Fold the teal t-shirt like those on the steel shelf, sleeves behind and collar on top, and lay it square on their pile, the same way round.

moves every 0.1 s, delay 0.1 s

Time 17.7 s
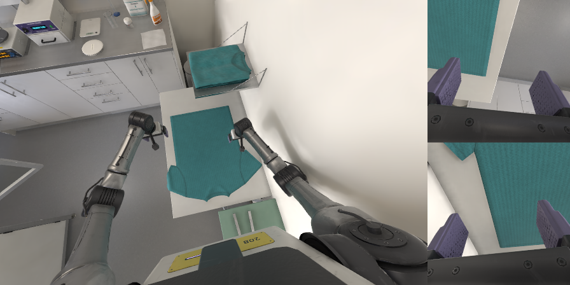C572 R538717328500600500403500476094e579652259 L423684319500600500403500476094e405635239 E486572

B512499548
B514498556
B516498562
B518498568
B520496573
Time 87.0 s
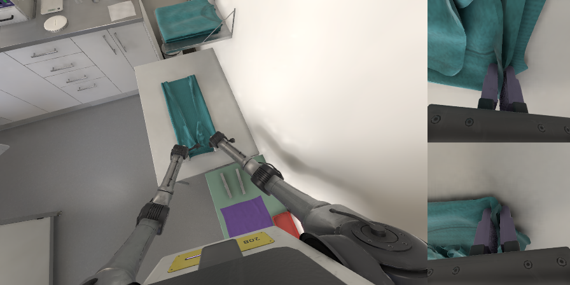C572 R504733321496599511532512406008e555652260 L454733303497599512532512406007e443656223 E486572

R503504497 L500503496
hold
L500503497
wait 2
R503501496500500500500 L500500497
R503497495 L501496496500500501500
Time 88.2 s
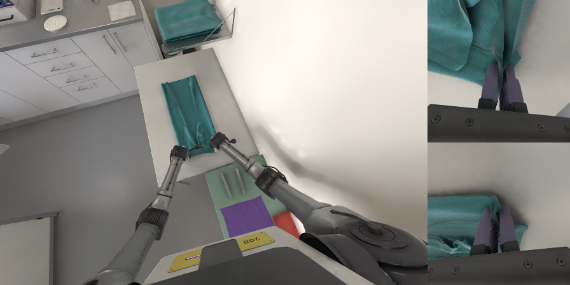C572 R505727318495599514532515407007e562655256 L454726301495599515532515406007e442657216 E486572

R503477494503500501500 L501476495503500501500
R503475494503500501500 L501474494503500501500
R503473493502500501500 L503474493502500501500e494502488
R503472492502500500500 L502473493501500501500e494501490
R502472492502500500500 L502472493501500501500e496501491
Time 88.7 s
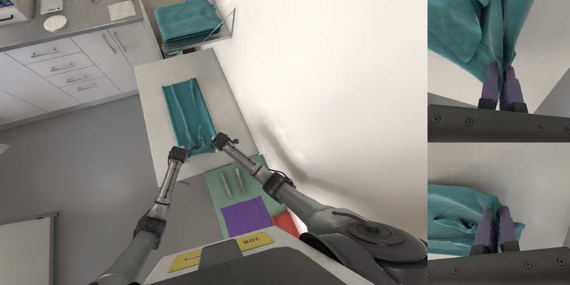C572 R506713315494598519532520407007e570656251 L456712297493598519531520407007e439659209 E486572

R502473491 L503472492e497501491
R503473492501500500500 L503474491501500500500
R503474492501500501500 L502475492
R503476492501500501500 L502476493501500501500
R503478493501500500500 L503478493501500501500
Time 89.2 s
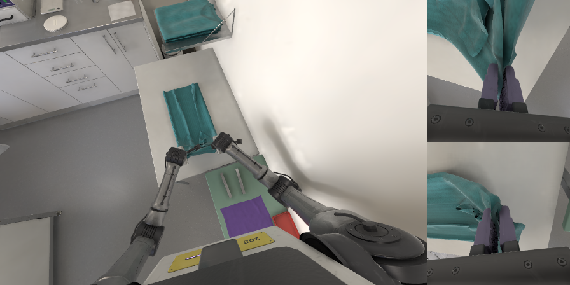C572 R508698310493597522531523408007e575656248 L457698293493598521532522408007e438659205 E486572

R502480494 L503480493
R501483494501500500500 L502483494501500500500
R501486495 L501486495
R502489496 L501489496501500501500e497499499
R501492497 L501492497
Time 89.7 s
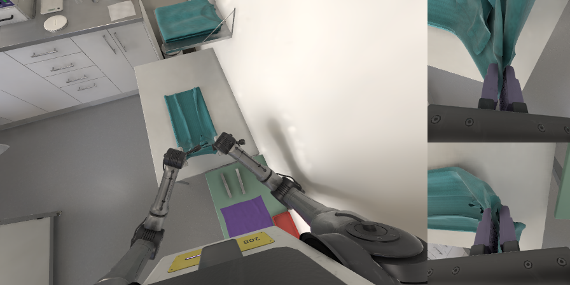C572 R509688307493597523531524408007e577656248 L458688290492597523531524408007e438659203 E486572

R501496499
hold
hold
hold
hold
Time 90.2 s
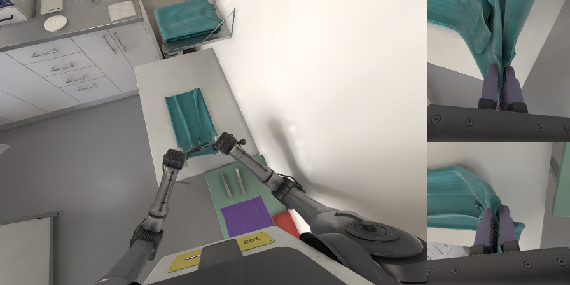C572 R509687306493597523531524408007e577656248 L458687289492597523531525408007e438659202 E486572

hold
hold
hold
hold
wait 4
Re491504489
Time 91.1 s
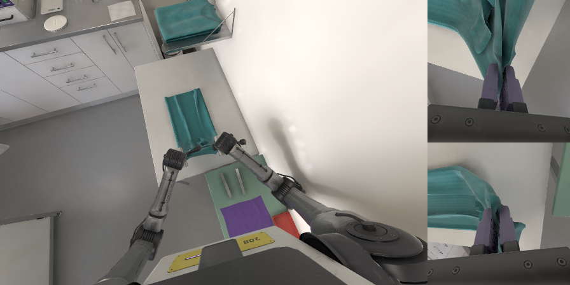C572 R509687306493597523531524408007e577656248 L458687289492597523531525408007e438659202 E486572

Re482507479
Re477507476
R499500500501500500500e476506476
R500500500e480504482
Re490502491 L500499500
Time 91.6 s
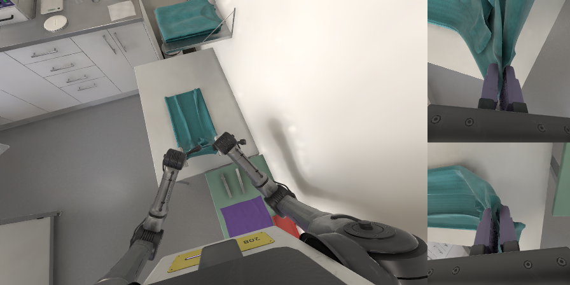C572 R509687306492597523531525408007e566660236 L458687289492597523531524408007e438659202 E486572

hold
hold
hold
hold
B502500500
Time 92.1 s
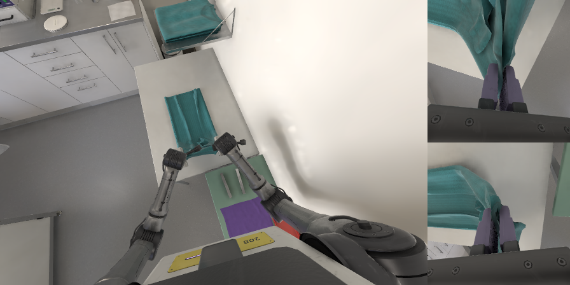C572 R509687306492597524531525408007e566660236 L458686289492597523531525408007e438659203 E486572

B509501500
B519502500
B531503500
B541503500
B550504500
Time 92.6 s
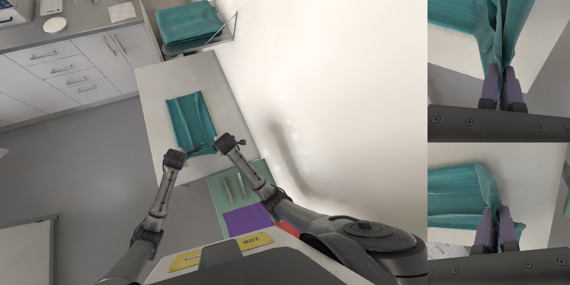C572 R509687306492597524531525408007e566660236 L458687289492597523531525408007e438659203 E486572

B557505501
B562505501
B565506501
B566506500
B565505500
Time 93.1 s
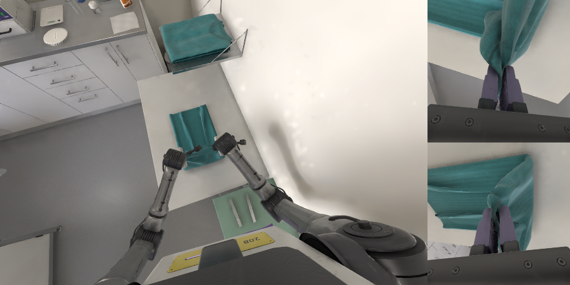C572 R509687306492597524531525408007e566660236 L458686289492597523531525408007e438659203 E486572

B563505500
B558505501
B551504501
B542503500
B532503500
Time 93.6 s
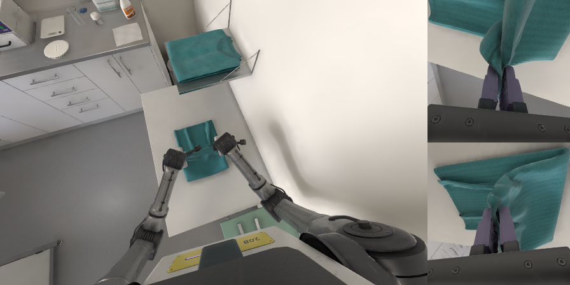C572 R509687306492597524531525408007e566660234 L458686290492597523531525408007e438659201 E486572

B522502500
B511501500
hold
hold
hold
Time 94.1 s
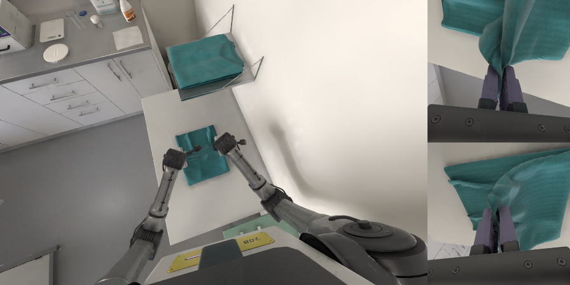C572 R509687306492597523531525408007e566660236 L458687289492597523531524408007e438659203 E486572

hold
hold
hold
hold
hold
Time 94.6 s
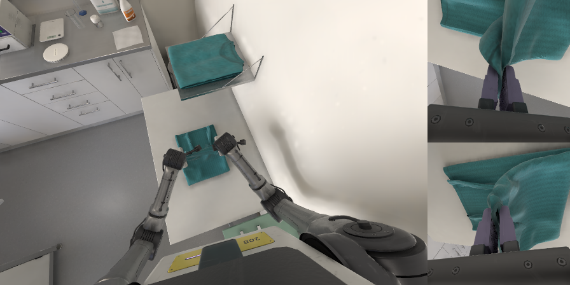C572 R509687306492597524531525408007e566660236 L458686289492597523531525408007e438659203 E486572

hold
hold
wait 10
R500502500 L500502500
R500507500e500508500 L500507500e500508500
R500516500e500517500 L500516500e500517500
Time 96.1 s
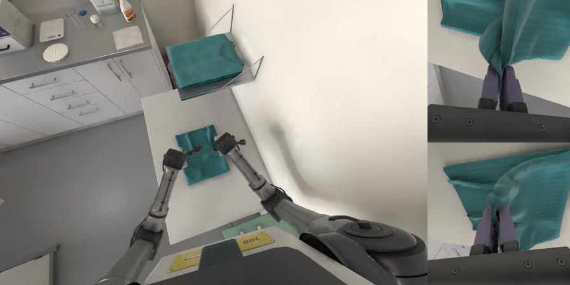C572 R509687306492597524531525408007e566660236 L458687289492597523531525408007e438660202 E486572

R500523500e500522500 L500523500e500522500
R500526500e501522499 L500526500e500522499
R500525500e501521499 L500525500e500521499
R500521500e500520500 L500522500e500521499
R500519500e500520500 L500520500e500521500
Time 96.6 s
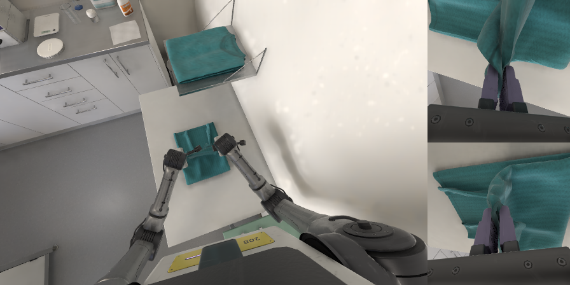C572 R509689306492597524531525408007e566661235 L458688289492597523531525408007e438660202 E486572

R500516500e500521501 L500516500e500521501
R500509500e499516501 L500509500e499516501
hold
R500500501
hold
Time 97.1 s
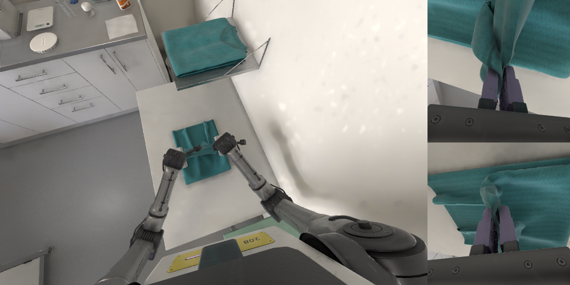C572 R509686306492597524531525408007e565660236 L458686289492597523531525408007e438659203 E486572

hold
hold
B504500500
B516501500
B531503500
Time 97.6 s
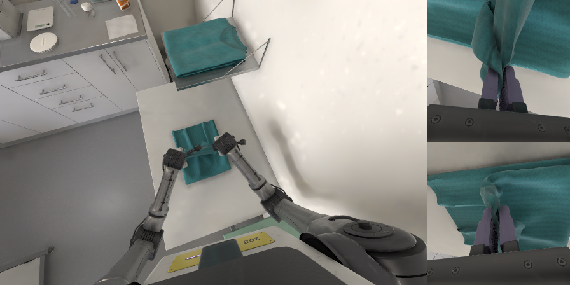C572 R509687306492597523531525408007e565660237 L459687289492597523531524408007e437659204 E486572

B541503500
B541503500
B529503500
B512501500
hold
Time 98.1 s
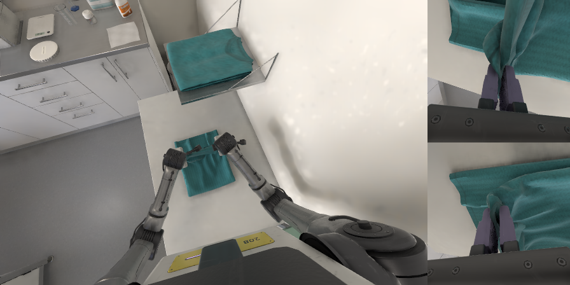C572 R509686307492597524531525408007e566660235 L458686290492597523531525408007e438659202 E486572

hold
hold
hold
hold
hold
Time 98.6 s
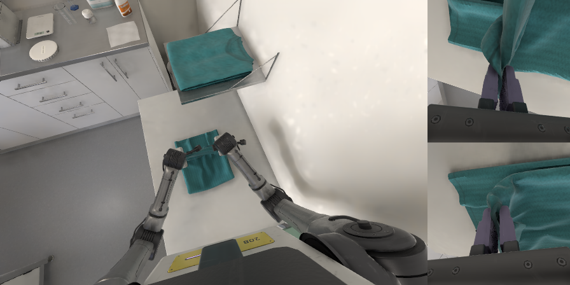C572 R509687306492597524531525408007e566660236 L458686289492597523531525408007e438659203 E486572

hold
R499502502499500500500 L499502502499500500500
R499504504 L498504504
R498507507498500499500 L498507506498500499500
R498509508496500499500 L497510508497500498500
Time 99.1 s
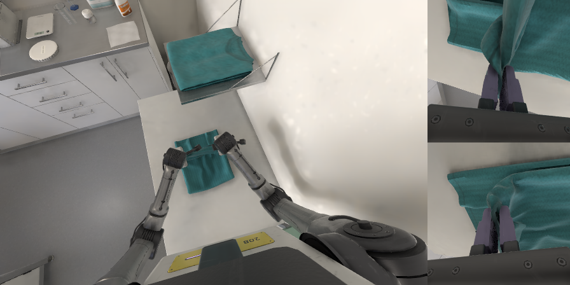C572 R509688307493597522531524408007e564659237 L458688290492597522531523408007e438659204 E486572

R497512510496500499500 L497512510496500498500
R497513512495500498500 L496514511495501499500
R496515511494500498500 L496516511495501499500
R496516512495500498500 L496517512495500498500
R496518512495500498500 L496517512494500498500
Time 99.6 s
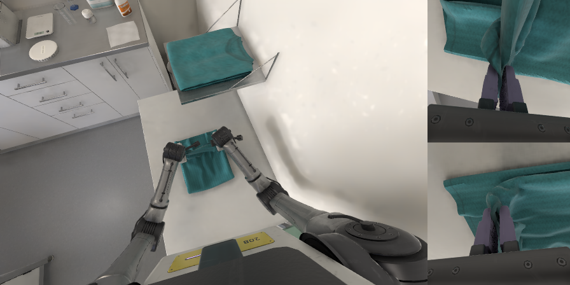C572 R507695313496599513532514406007e560658245 L456695296495599514531514406007e439658212 E486572

R497517512495500499500 L496517511494500498500
R496516511495500499500 L496516511495500498500
R497515510495500498500 L497516510496500498500
R497514508496500498500 L497514508496500499500
R498512507497500499500 L497512506496500499500
